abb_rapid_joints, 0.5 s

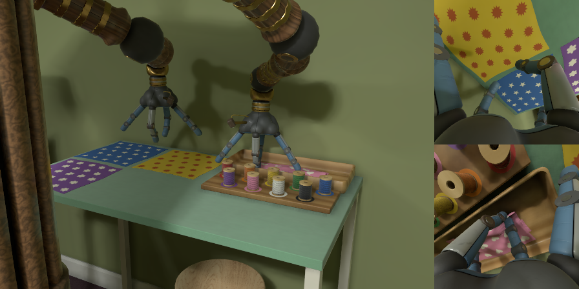R joints 19 65 -93 51 75 -78 24, 794 -146 808, -11 -1 -99, 98 18 -11, 0, tips 0 -12 183, 132 0 169, 0 6 182, -132 0 169. L joints -39 63 87 74 -62 -84 -24, 781 224 872, 1 -1 -100, -98 -19 -1, 59, tips 0 39 179, 146 0 158, 0 -40 179, -146 0 158. Torso joints 439. Base. Camera -404 -599 1232, 86 43 -27, 45 -89 0
T_ROB_R: MoveAbsJ [19.4,65.4,-92.8,51.3,75.0,-77.8,23.8], vmax, fine, tool0;
T_ROB_R: g_MoveTo 0.0;
T_ROB_R: Set_thumb [0.0,-11.9,182.9];
T_ROB_R: Set_index [131.9,0.1,169.0];
T_ROB_R: Set_middle [-0.4,6.1,182.0];
T_ROB_R: Set_ring [-131.7,0.0,169.1];
T_ROB_L: MoveAbsJ [-39.2,62.9,87.4,73.8,-62.3,-84.4,-24.2], vmax, fine, tool0;
T_ROB_L: g_MoveTo 59.5;
T_ROB_L: Set_thumb [0.0,39.4,179.0];
T_ROB_L: Set_index [146.0,0.0,157.5];
T_ROB_L: Set_middle [-0.4,-39.7,178.7];
T_ROB_L: Set_ring [-146.0,0.0,157.5];
Set_torso [438.5];
Set_base [0.0,0.0,0.0];

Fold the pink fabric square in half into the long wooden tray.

T_ROB_R: MoveAbsJ [20.2,65.5,-92.9,52.9,74.7,-78.0,24.7], vmax, fine, tool0;
T_ROB_R: Set_thumb [0.0,5.0,173.7];
T_ROB_R: Set_index [119.3,0.1,176.0];
T_ROB_R: Set_middle [-0.4,-11.4,173.4];
T_ROB_R: Set_ring [-129.1,0.0,171.4];
T_ROB_L: g_MoveTo 59.7;
T_ROB_L: Set_thumb [0.0,39.0,179.0];
T_ROB_L: Set_index [145.9,0.0,157.6];
T_ROB_L: Set_middle [-0.4,-39.8,178.7];
T_ROB_L: Set_ring [-145.9,0.0,157.6];
Set_base [0.1,0.0,0.0];
